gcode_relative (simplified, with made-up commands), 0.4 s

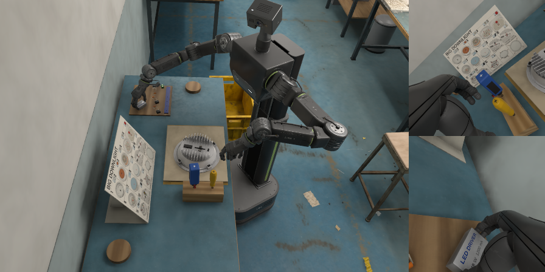R 518 -430 21, 0 0 -100, 95 31 0, 57, tips 12 4 105, 20 74 105, 6 74 105, -8 34 49, -18 34 44. L 417 330 290, 0 0 -100, -91 42 1, 53, tips 13 -7 104, 20 -72 105, 5 -72 105, -9 -34 55, -18 -32 50. Base. Camera 1035 1028 1410, -38 -56 -74, -86 51 5

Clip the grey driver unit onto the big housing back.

T1 G91 G1 X-5.6 Y35.2 Z15.1 A0.0 B0.1 C9.5 S42.5
T2 G91 G1 X0.0 Y0.0 Z0.0 A0.0 B0.0 C0.0 S52.9
